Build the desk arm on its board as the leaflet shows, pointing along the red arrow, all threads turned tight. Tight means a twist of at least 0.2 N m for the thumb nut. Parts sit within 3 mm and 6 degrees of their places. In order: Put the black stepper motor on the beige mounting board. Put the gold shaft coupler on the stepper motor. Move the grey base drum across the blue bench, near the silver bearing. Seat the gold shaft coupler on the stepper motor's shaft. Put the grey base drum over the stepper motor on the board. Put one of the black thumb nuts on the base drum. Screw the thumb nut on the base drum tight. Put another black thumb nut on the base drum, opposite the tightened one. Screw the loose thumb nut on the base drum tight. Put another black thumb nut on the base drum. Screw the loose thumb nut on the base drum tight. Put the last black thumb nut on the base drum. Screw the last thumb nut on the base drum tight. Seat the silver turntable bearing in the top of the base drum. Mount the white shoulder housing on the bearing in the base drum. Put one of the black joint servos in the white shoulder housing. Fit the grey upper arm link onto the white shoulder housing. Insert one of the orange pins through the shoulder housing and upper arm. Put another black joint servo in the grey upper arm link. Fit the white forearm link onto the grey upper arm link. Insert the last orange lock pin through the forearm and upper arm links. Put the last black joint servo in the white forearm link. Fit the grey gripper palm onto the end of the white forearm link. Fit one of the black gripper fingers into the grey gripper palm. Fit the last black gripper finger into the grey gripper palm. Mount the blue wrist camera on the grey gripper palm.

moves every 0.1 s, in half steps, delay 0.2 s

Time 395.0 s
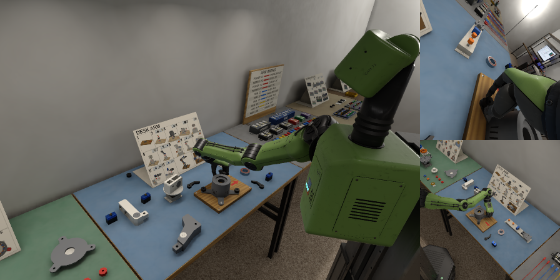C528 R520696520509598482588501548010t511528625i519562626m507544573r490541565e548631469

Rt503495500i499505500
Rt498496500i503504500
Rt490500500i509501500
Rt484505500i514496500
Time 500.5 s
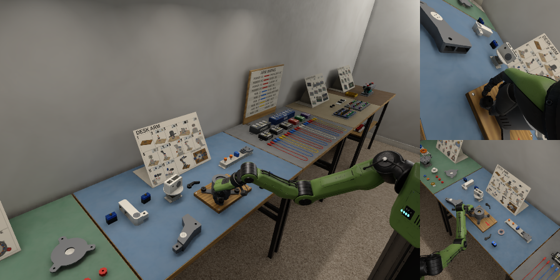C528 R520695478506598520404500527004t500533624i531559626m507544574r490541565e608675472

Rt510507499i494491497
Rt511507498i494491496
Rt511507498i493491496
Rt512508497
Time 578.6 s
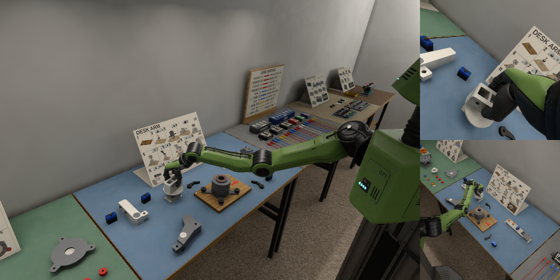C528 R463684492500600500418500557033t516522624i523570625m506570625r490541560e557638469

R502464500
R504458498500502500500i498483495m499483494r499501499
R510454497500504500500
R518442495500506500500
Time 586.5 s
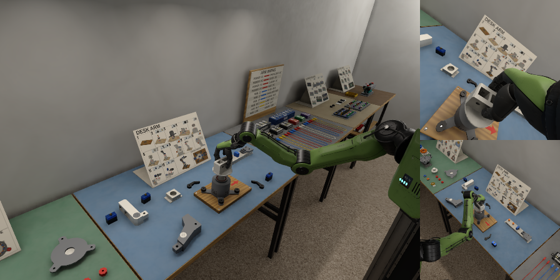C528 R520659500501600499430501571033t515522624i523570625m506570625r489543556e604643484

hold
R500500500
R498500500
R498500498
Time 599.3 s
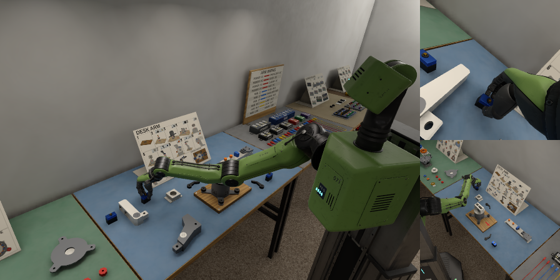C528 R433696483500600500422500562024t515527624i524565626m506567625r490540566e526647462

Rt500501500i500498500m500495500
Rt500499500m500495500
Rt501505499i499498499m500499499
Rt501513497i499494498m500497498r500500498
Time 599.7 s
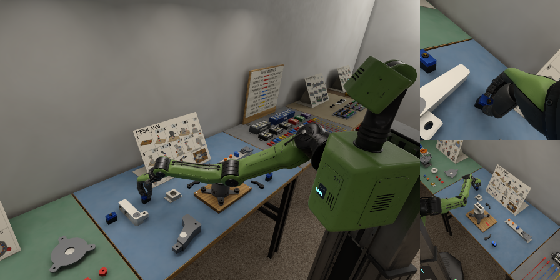C528 R433696483500600500422500562018t515528625i524561626m506562626r490540566e526647462

Rt502521494i499491497m500494497r500500497
Rt502521493i499490496m500492496
Ri498489496m500491496r500500497
Rr500500497
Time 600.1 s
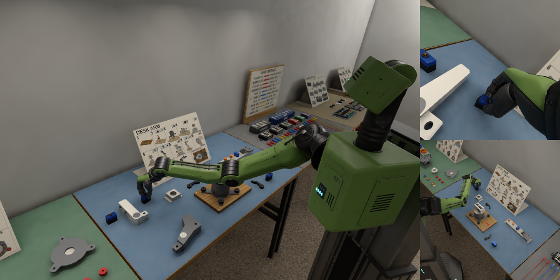C528 R433696483500600500422500562016t515530624i524560625m506562625r490540564e526647462

hold
Rr500500497
R500490500
R498474500500502500500
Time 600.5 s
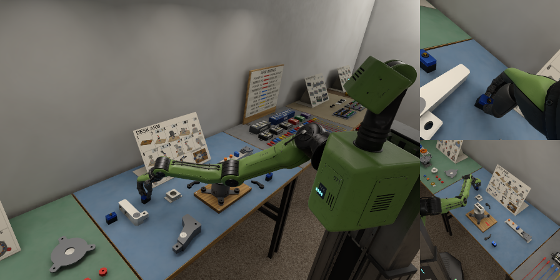C528 R433696483500600500422500562015t515531624i524560625m507561625r490540560e526647462

R498452498500504500500m499491496r500501498
R498436496500506500500
R502422496500506500500
R504408494500506500500r500501499
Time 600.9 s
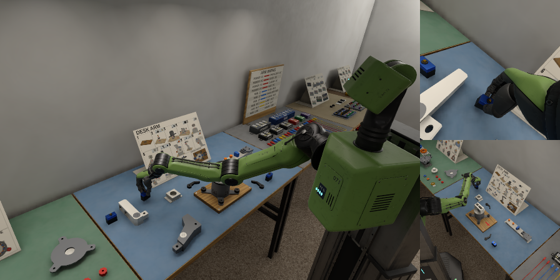C528 R432690482500600500423500564015t515531624i524560625m507561625r490541558e526646462

R509400493500506500500
R515400491500508500500
R521404491500508498500r500501499
R525408492500508498500
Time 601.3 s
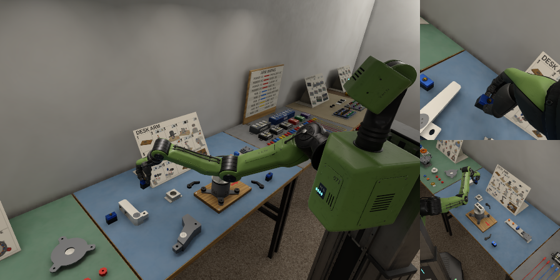C528 R434672481500600501426499567015t515531624i524560625m506561625r490542557e524643464

R525418490500506498500
R525430490500506500500
R519452493
R510478499
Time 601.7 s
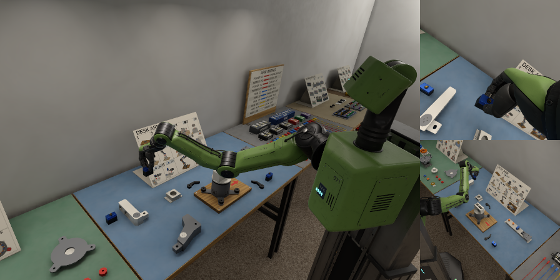C528 R438655480500600501429500570015t515531624i524560625m506561625r490543556e522639466

hold
hold
hold
hold
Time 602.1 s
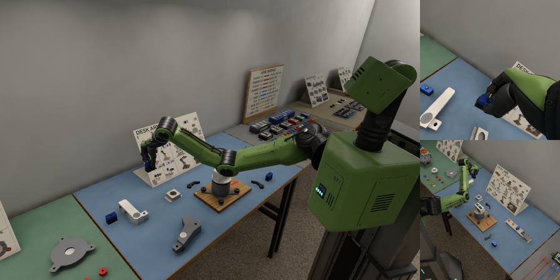C528 R440649479500600501430500572015t515531624i524560625m506561625r490543556e522638467

hold
B494500500
B484500499
B472500498
B461500498
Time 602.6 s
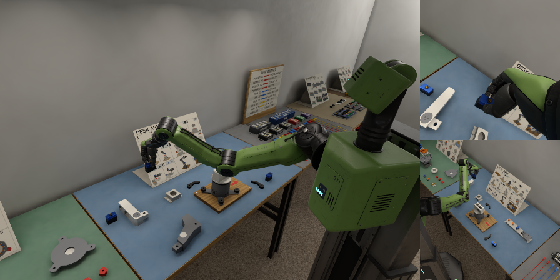C528 R441650479501600501430500572015t515531624i524560625m506561625r490543556e522638467

B451500497
B443500496
B437500496
B432500496
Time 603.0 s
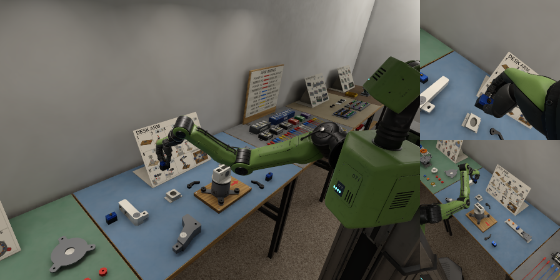C528 R458649484500600501431500572015t515531624i524560625m506561625r490543556e537638470

B429500496
B429500495
B432500495
B437501495
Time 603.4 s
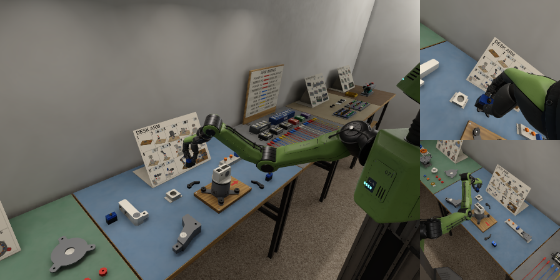C528 R487649492500600501431500573015t515531624i524560625m506561625r490543556e564638477

B443500496
B451500498
B461500499
B473500498
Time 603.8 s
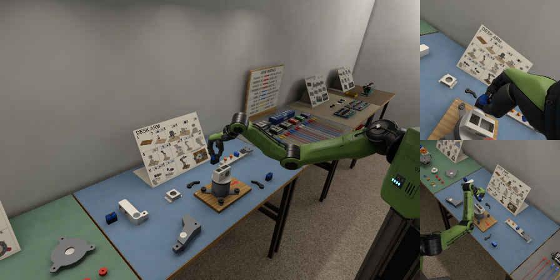C528 R513649499500600500432500574015t515531624i524560625m506561625r490543556e591638484

B484500499
hold
hold
hold
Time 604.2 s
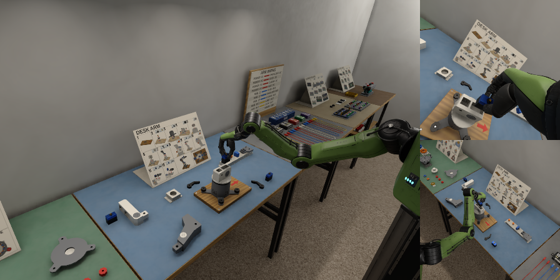C528 R523649502500600500433500574015t515531624i524560625m506561625r490543556e603638487

hold
hold
R500510500
R498524500
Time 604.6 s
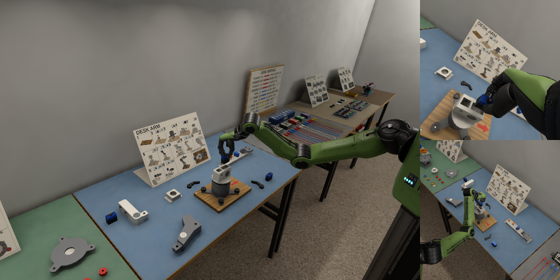C528 R523649502500600500433500574015t515531624i524560625m506561625r490543556e604638487

R498530498
R500524498
R500514500
hold
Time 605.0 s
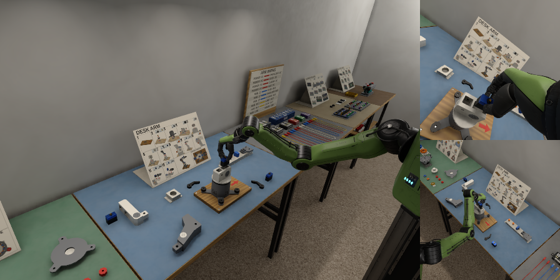C528 R522654502500600500433500574015t515531624i524560625m506561625r490543556e605639487

hold
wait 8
R502500500500500498500
R502500502
R502502502
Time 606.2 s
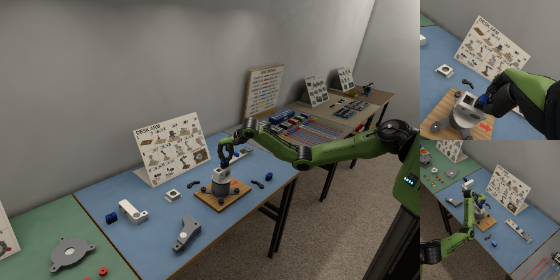C528 R522655502500600501433500574015t515531624i524560625m506561625r490543556e605640487

hold
R502502500
R502504500
R500506500
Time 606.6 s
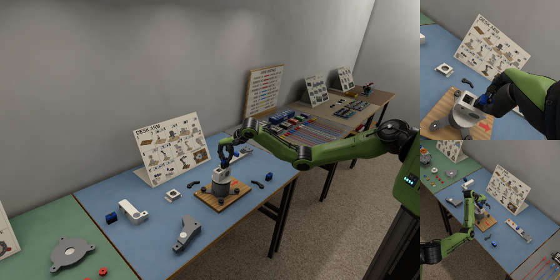C528 R523656502501600501433500574015t515531624i524560625m506561625r490543556e605640487

R500506500
R500506500
R500508498
R500508498
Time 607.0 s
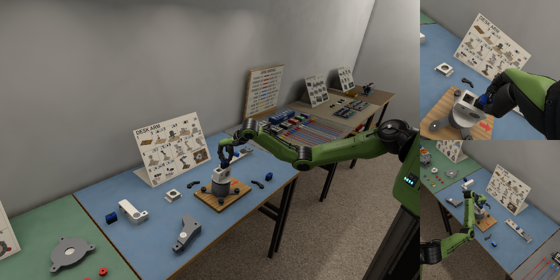C528 R523657503501600501433500574015t515531624i524560625m506561625r490543556e605641487

R500510500
R500510500
R502510500
R502510500
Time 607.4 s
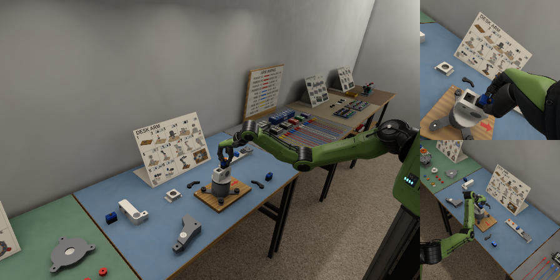C528 R523659503501600501433500574015t515531624i524560625m506561625r490543556e606641487

R500510500
R500512500
R500512500
R500510500
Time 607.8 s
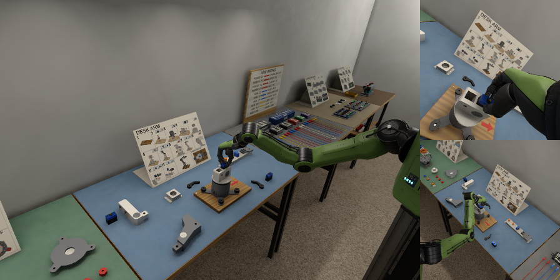C528 R523661503501600501433500574015t515531624i524560625m506561625r490543556e607642487

hold
hold
hold
hold
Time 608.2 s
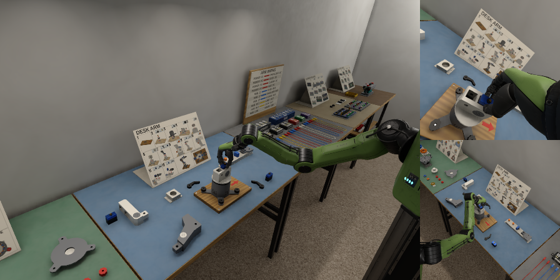C528 R523662503501600501433500574015t515531624i524560625m506561625r490543556e607643487

hold
Rt501510497i500495498m500495498
Rt499500500i500499500m500499500
Rt500499500i500502500m500502500
Rt500498500i499503500m500503500
Rt500497500i500504500m500504500
Rt500494500i500508500m500507500r500499502
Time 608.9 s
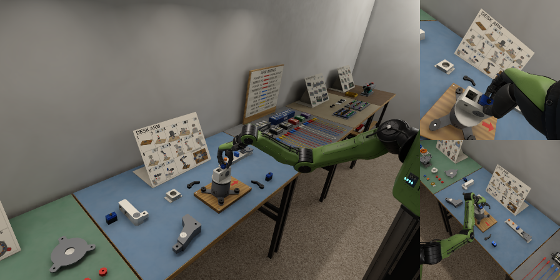C528 R523662503501600501433500574018t515529624i524562625m506563625r490543556e607643487

Rr500499505
Rt501497500r500499505
Rr500499505
Rr500499505
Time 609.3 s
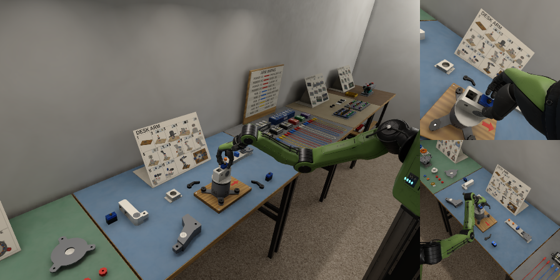C528 R523663503501600501433500574031t514523624i524569625m506570625r490542559e607643487

Rr500499505
hold
hold
R500486500t500492500i500509500m500508500
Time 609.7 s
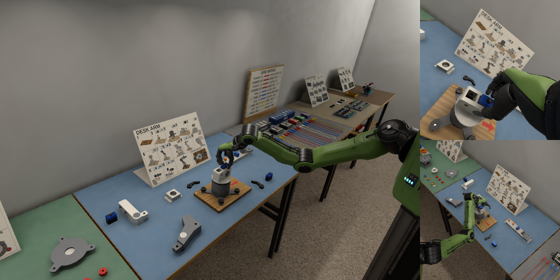C528 R523663503501600501433500574032t515523624i524570625m506570625r490541565e607643487

R498470498t500485500i500515500m500515500
R499462492500498502500
R499464482500496504500
R503466456499490508500
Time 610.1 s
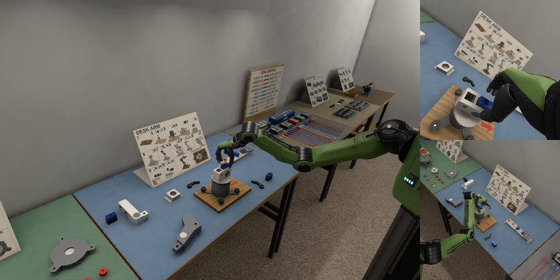C528 R522659502501600501433500574052t515514625i524581625m506580625r490541566e606642487

R505472430499484510500i500501500
R510486406497480512500
R513500399495478512500
R517522397493478508500
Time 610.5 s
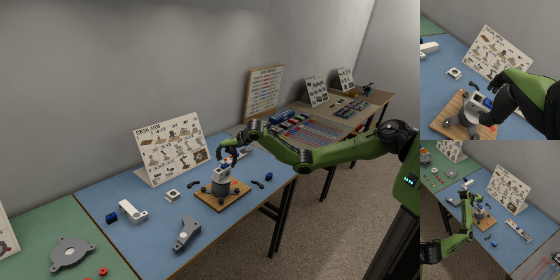C528 R523653492495600500427496568062t515508624i524585625m506585625r490541566e606643484

R519542403492480503500
R518558409490482497500
R520566413488484495500
R522568413488484495500
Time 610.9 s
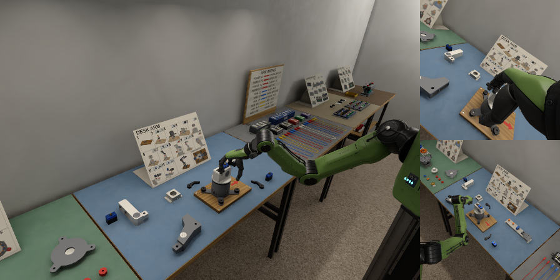C528 R526657474490599495419495558062t515508624i524585625m506585625r490541566e610652477

R522566413488484499500
R522560411486484501500
R522554409486484505500
R522550407483484507500
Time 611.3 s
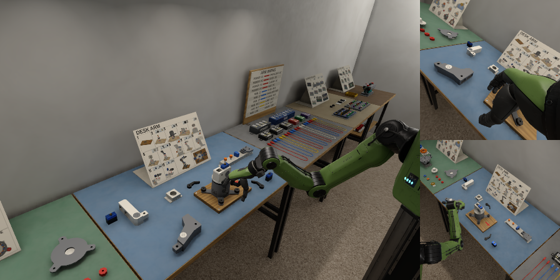C528 R531672455494599485412501547062t515508624i524585625m506585625r490541566e617660467

R522542409483486509500
R522532417483488509500
R519522433485492509500
R511514461492496505500
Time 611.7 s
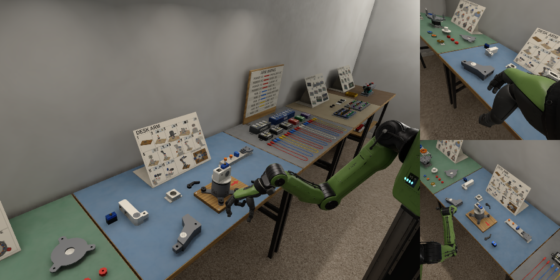C528 R535681436491596473407502537062t515508624i524585625m506585625r490541566e626667457

R503506484496498504500
hold
hold
hold
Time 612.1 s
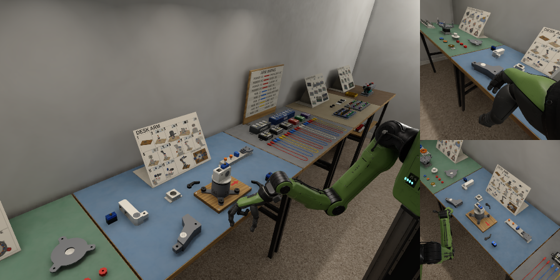C528 R537683429489594468406500534062t515508624i524585625m506585625r490541566e631670452

B507500499
R500498500 B519500497
B534500494
R492506499500500498500 B547500493
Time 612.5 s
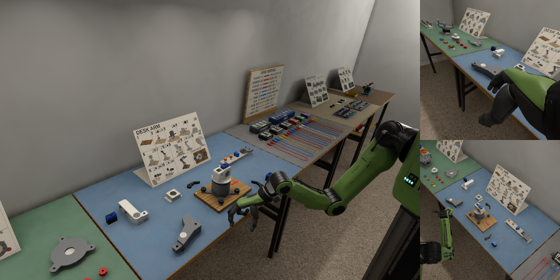C528 R536683429488594468406500534062t515508624i524585625m506585625r490541566e630670452

B557500491
B563499490
B565499489
B563499490
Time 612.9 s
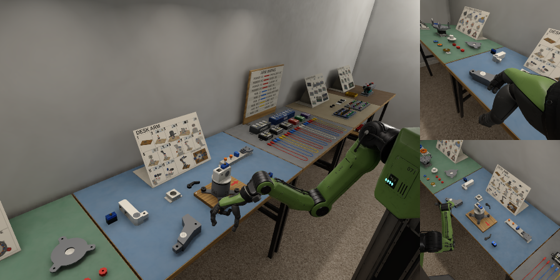C528 R516683428488594468407500536062t515508624i524585625m506585625r490541566e614670450

B559500492
B551500492
B541500494
B527500495
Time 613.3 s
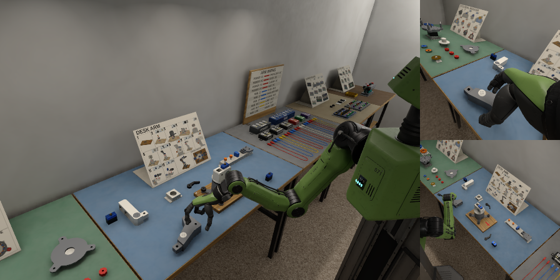C528 R491684428487594469408500539062t515508624i524585625m506585625r490541566e589670448

B513500498
hold
hold
hold
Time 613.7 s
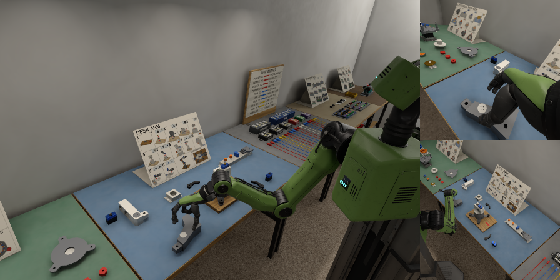C528 R482684429487594469408500540062t515508624i524585625m506585625r490541566e578670446

hold
hold
hold
hold
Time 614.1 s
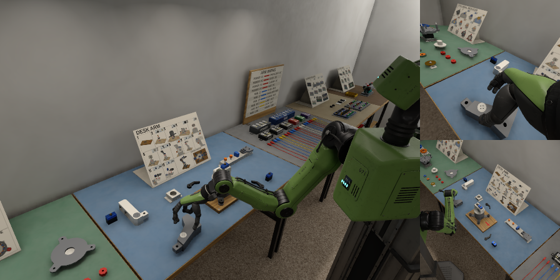C528 R482683429487594469408500540062t515508624i524585625m506585625r490541566e578670447

R500524500
R498552500
R500566500
R502560500500498502500
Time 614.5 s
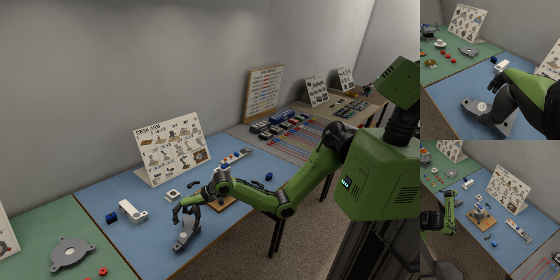C528 R482686429487594469408500540062t515508624i524585625m506585625r490541566e578670447

R502548500
R502536500
R500520500
hold
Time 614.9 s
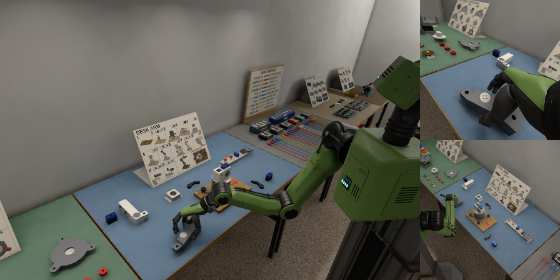C528 R483698429486594469408500539062t515508624i524585625m506585625r490541566e583672447

hold
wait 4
Rt500505500i500495500m500495500
hold
Rt500505500i500495500m500495500
